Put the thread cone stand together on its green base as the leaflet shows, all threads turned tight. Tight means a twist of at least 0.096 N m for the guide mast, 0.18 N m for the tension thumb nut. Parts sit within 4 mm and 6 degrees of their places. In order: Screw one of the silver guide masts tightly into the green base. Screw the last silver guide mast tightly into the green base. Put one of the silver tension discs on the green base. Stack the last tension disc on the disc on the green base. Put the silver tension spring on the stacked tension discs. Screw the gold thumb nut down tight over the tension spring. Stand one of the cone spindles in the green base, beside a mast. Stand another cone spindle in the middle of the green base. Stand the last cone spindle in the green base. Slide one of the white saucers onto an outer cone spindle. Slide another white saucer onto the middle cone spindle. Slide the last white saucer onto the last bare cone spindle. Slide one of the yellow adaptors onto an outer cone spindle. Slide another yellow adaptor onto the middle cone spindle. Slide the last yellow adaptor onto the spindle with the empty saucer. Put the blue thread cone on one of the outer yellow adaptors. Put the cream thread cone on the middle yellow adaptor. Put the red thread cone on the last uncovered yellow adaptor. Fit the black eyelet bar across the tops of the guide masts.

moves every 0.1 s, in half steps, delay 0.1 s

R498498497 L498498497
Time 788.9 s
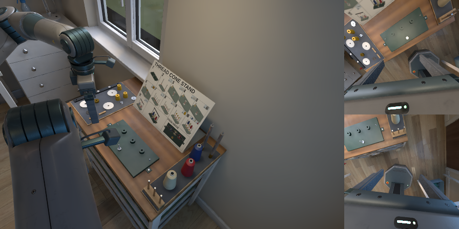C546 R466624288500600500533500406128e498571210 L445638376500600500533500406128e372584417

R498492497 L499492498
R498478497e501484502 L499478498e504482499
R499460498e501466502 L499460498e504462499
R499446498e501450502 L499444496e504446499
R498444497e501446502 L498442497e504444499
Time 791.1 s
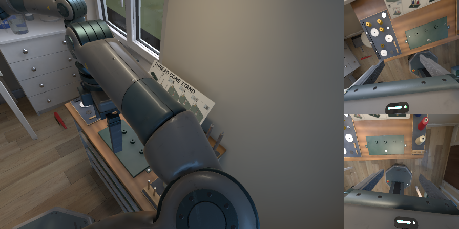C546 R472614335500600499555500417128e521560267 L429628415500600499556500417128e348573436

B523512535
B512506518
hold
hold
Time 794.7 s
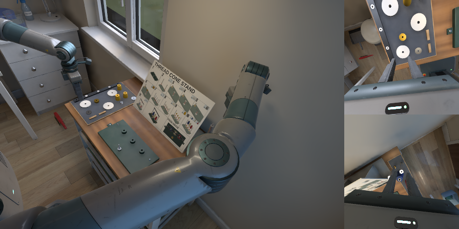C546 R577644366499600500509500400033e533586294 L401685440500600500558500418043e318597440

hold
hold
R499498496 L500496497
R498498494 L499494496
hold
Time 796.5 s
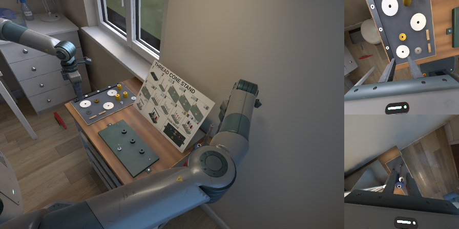C546 R577661367500600500509500400033e535595292 L401684440500600500558500418043e318597440

hold
R499498496502500499468
hold
hold
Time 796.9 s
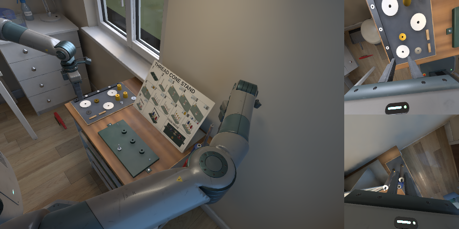C546 R577661367500600500509500400015e535596292 L401684440500600500558500418043e318597440

hold
hold
L500498497
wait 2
R500472497
R498444497
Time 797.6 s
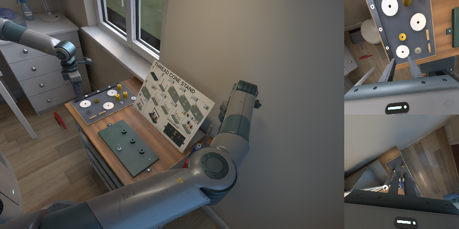C546 R577661366500600500509500400015e535596291 L401684440500600500558500418043e318597440

R492400499500494500500
R480370499500488500500
R452356502500480500500
R425360504500474500500e491422491
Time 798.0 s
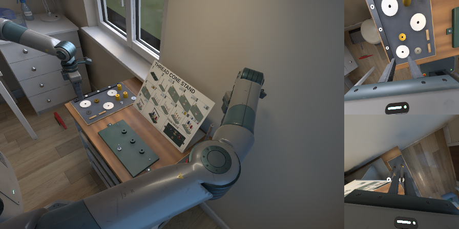C546 R575647367500600500513500401015e534589292 L401684440500600500558500418043e318597440

R390386506500470500500
R363414510500466500500
R342446515500464503500
R334468521500462503500
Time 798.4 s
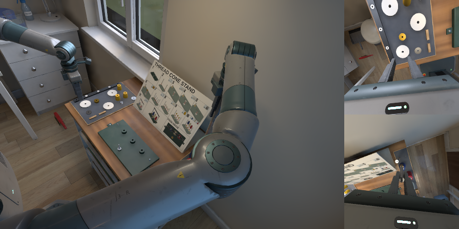C546 R558629369501600501529500404015e534578288 L401684440500600500558500418043e318597440

R331488530500462503500
R332504539500460503500
R336520551500460503500
R341534562500460503500
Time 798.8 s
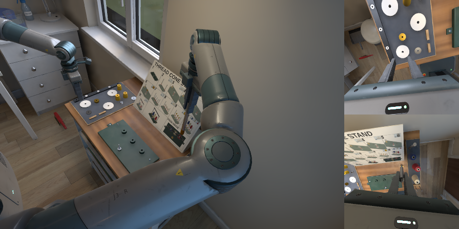C546 R532627374501600501549500413015e533576289 L401684440500600500558500418043e318597440

R347544567501460502500
R349546571500462500500
R350546568500462500500e448520593
R348544565500464500500e442518592
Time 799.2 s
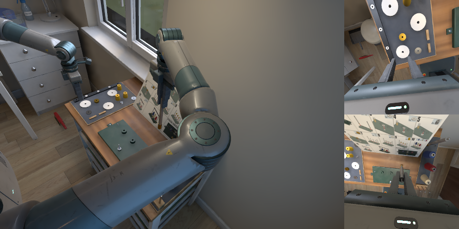C546 R508634385500600500566500425015e528579301 L401684440500600500558500418043e318597440

R345542561501466502500e436518593
R344540560501468502500
R343540558501472502500
R346544556501474502500
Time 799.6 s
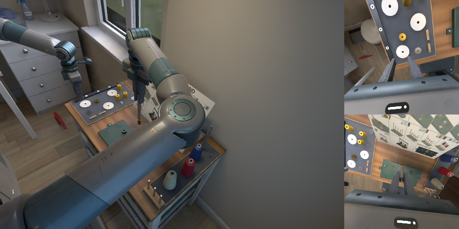C546 R487640395500600500578500437015e518581316 L401684440500600500558500418043e318597440

R357550551
R374556544
R411556530
R447552515
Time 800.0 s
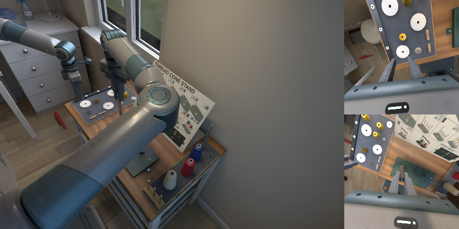C546 R461649404500600500584500446015e506585330 L401684440500600500558500418043e319597440

R477536506
hold
hold
hold
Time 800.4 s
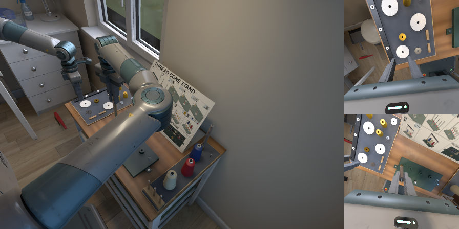C546 R457656406499600500584501446015e502590333 L401684440500600500558500418043e319597440

hold
hold
R500500497
R503504498
R504508499
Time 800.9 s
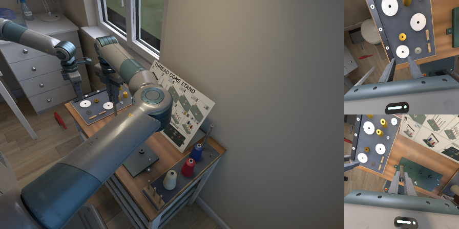C546 R457656406499600500584501447015e502590333 L401684440500600500558500418043e319597440

R504508499
R502508499
R500508497500500497500
R499510496
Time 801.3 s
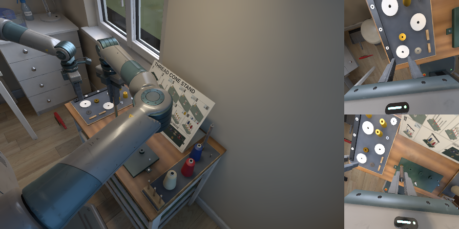C546 R457658407499600500584501446015e502591333 L401684440500600500558500418043e319597440

R499510496
R500510497
R500510497
R500508497
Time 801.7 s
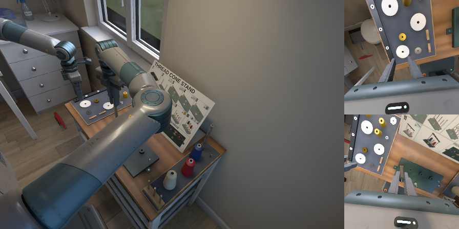C546 R457660407500600500584500447015e502592334 L401684440500600500558500418043e319597440

hold
hold
R500506497500546500500
R500506497500594500500
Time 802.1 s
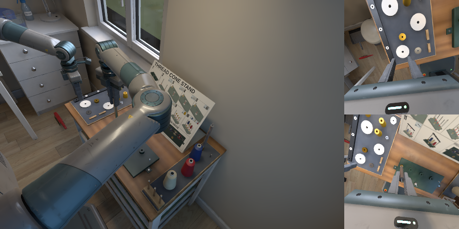C546 R457660407500600500584500446015e502592334 L401684440500600500558500418043e319597440

R499506496500634500500
R501506494500648500500
R501506494500654500500
R501506494500656500500
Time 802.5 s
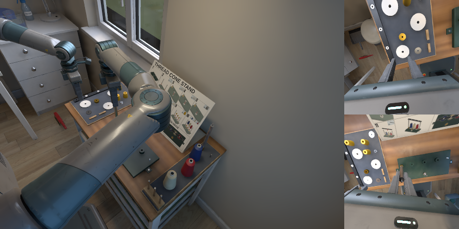C546 R457660407500600500541500409015e502592334 L401684440500600500558500418043e319597440

R501506494500656500500
R501506494501656502500
R501506494501656502500
R501506494501656502500
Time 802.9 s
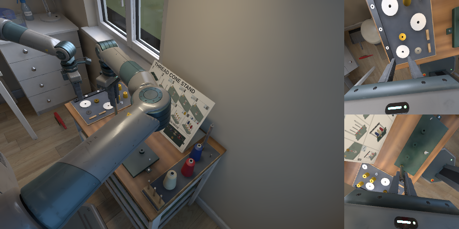C546 R457660407500600500449500414015e501590334 L401684440500600500558500418043e319597440

R501506494500656500500
R501506494500656500500
R501506494502656499500
R500506493502656499500e499488498
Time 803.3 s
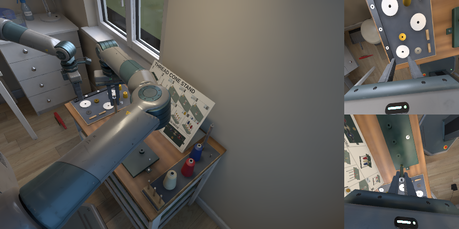C546 R457660407500600500402500481015e501589334 L401684440500600500558500418043e319597440

R500506493502656499500
R500506493502654499500
R500506493500654500500
R500506493500656500500
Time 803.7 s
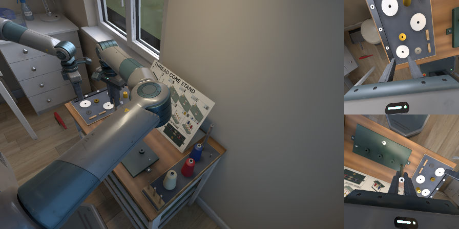C546 R457660407500600500421500561015e501586334 L401684440500600500558500418043e319596440

R498506494500656500500
R498506494500656500500
R498506494500656500500
R498506494500648500500
